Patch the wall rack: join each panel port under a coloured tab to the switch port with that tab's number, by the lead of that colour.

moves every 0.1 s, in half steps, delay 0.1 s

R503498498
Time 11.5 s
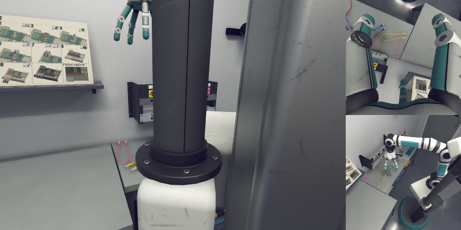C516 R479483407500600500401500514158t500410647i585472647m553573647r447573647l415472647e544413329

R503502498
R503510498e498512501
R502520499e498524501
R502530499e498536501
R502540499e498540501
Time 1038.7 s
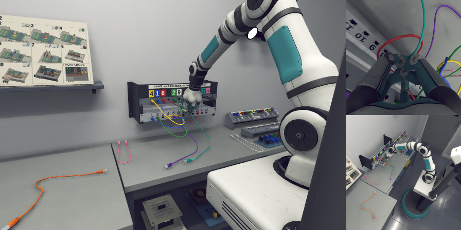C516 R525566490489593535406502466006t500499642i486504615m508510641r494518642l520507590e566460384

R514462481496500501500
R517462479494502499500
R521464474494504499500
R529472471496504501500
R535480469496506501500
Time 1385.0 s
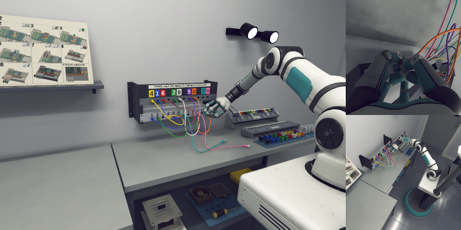C516 R556578514428569497433429476010t500499635i486505615m507516640r490519643l521508590e602498420

R499498498
hold
R497498499
R500496500
hold
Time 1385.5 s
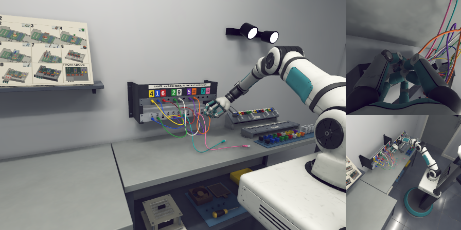C516 R556578514428569497433429476010t500500635i486505615m507516640r490520643l521508590e602498420

R500498500
R501498502
R501498502501502502500
R501498502
R502496503
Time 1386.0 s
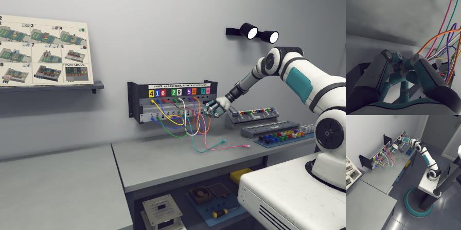C516 R556578514428569497434429476010t500500635i486505615m507516640r491520643l521508590e602498420

hold
R502496503500502500500
hold
hold
hold
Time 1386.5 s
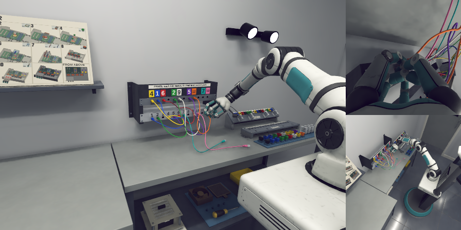C516 R556578514427568498434429476010t500499635i486505615m507515640r491520643l521508590e602499420

hold
R503494501497502499500
R502494499496502501500
R501494497494504499500
R502494496494504499500
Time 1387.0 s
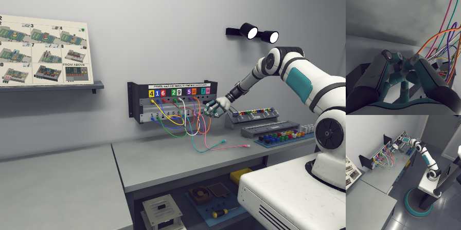C516 R557578514427569498434429478010t500500634i486505615m507516640r491520643l521508590e602499420

R503494498494504499500
R503496498494504502500
R502496499494504502500
R503496501496506501500
hold
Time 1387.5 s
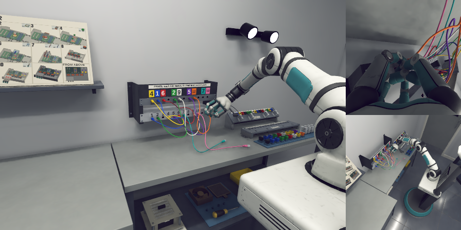C516 R557577514427568497433428483010t500500634i486505615m507516640r491520643l521508590e602499420

R503498501498504501500
R501498502498504501500
R502498503500504500500
R501498504503504501500
hold
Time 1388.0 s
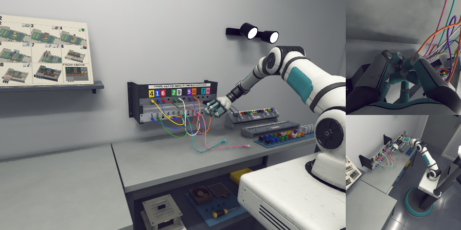C516 R557577514427568499433427486010t500500634i486505615m507516640r492520643l521508590e602498420

R501496504501504502500
R501496504500504500500
Rt500512489m497486492
R501496504500502500500
Rm497486492r501487494
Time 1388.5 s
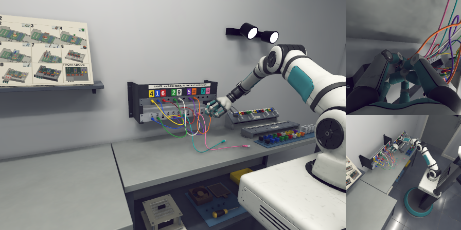C516 R557577514426568501433427486010t500500634i486505615m508515640r492521643l521508590e603497419

hold
hold
hold
R500496500
R501496497500500500500
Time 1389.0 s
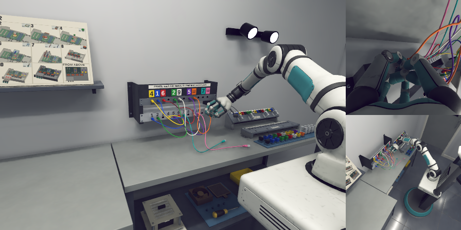C516 R558577515426567501433427486010t500499635i486505615m508515640r493521643l521508590e603497419

R501496494
R502496492
R502498492
R502498492
R502498492500498500500m497486492
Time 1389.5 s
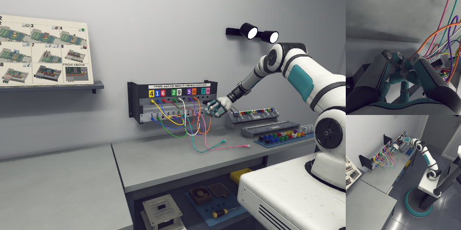C516 R558577514426567501433427486010t500500635i486505615m508515640r491521643l521508590e603495418

R499496491498494501500
R498498494497490502500
R496498498497486502500m498485492
R498498497
hold
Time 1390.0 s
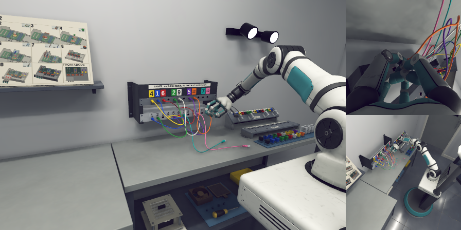C516 R558577512426567496435426484011t500500634i486505615m508515640r491521644l521508590e603499420

hold
hold
hold
R499498498489508498500
R498498497481518496500
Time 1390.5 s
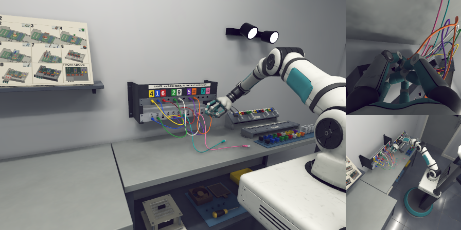C516 R557577512425566494435426482010t500499635i486505615m508515640r491521643l521508590e603499420

R498496497481520496500
R498496497483514497500
R499498498492508498500
R498500501
R499498503
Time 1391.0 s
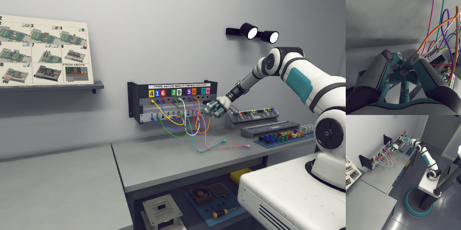C516 R557577512427568494432426502010t500500635i486505615m508515640r492521643l521508590e602499420

R499498503
R499500503
Rr500489495
R497500502
hold
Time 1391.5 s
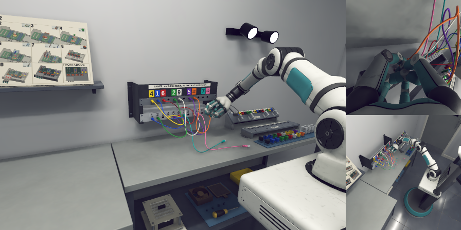C516 R557577512426567494432426501010t500500635i486505615m509515640r493521643l521508590e602499420

hold
R496502501r499489496
hold
R494502502
hold
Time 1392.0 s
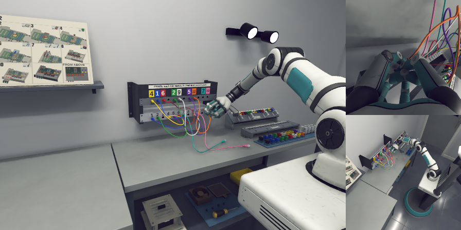C516 R557577512426567495433426501010t500499635i486505615m509514640r493521643l521508590e602499420

R494500502
hold
R492500503
hold
hold
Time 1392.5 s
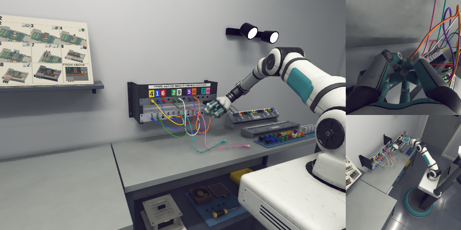C516 R557577513426567495433426501010t500500635i486505615m509514640r494521643l521508590e602499420

hold
hold
Rm497486492r499493498
hold
hold
